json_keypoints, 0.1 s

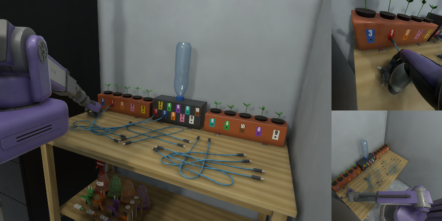R 710 293 -4, 29 33 -90, 71 -70 -3, 0, tips 18 36 104, 20 56 101, 6 34 82, -8 31 75, -17 31 66. Base. Camera -312 -573 444, 89 35 -30, 38 -92 5
{"arm": {"points": [675.6, 253.2, 103.4, 703.1, 300.2, -4.0, 717.4, 286.2, -4.6], "thumb": [18.3, 35.9, 103.9], "index": [19.7, 55.8, 101.3], "middle": [6.2, 34.5, 82.5], "ring": [-8.3, 30.6, 74.6], "little": [-17.5, 31.4, 66.3]}, "base": [0.0, 0.0, 0.000]}

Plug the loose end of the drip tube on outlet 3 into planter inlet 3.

{"arm": {"points": [677.2, 253.1, 128.5, 704.6, 300.1, 21.0, 718.7, 285.1, 20.0], "thumb": [21.2, 61.4, 84.9], "index": [24.1, 35.3, 85.4], "middle": [6.7, 33.0, 78.4], "ring": [-8.3, 29.6, 70.6], "little": [-15.9, 31.3, 62.2]}}
